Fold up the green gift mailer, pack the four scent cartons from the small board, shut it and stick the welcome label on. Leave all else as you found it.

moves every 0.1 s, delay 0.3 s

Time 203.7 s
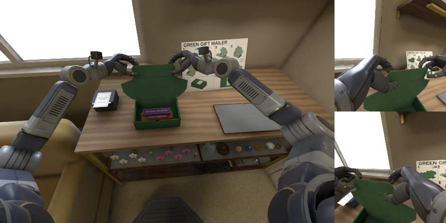C550 R505582384420559511490469594036t515521624i524572625m506572625r490540566l479539560e600581297 L463582380577558527509531405036t516479625i524428626m506427625r490460566l479461559e394593277 E497550

R500498498 L500498498
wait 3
Rt500505500i500496500m500495500 Lt499494500i500506500m500505500
hold
R500499499t500505500i500496500m500494500 Lt500495500i500506500m500505500
Rt500504500i500496500m500494500 Lt500495500i500506500m500505500
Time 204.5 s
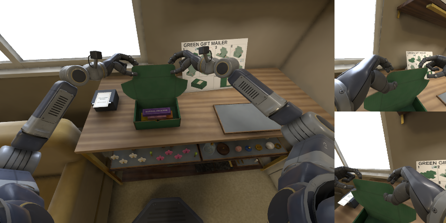C550 R505582384420559511490469595036t515521624i524572625m506572625r490540566l479539560e600580297 L463582380577558527509531405036t516479625i524428626m506427625r490460566l479461559e394593277 E497550

Rt500504500i500496500m500495500 Lt500495500i500506500m500505500
Rt500504500i500496500m500494499 Lt500495500i500506500m500505500
Rt500504500i500496500m500494499 Lt500495500i500506500m500505500
Rt500504500i500496500m500495500 Lt500495500i500506500m500505500
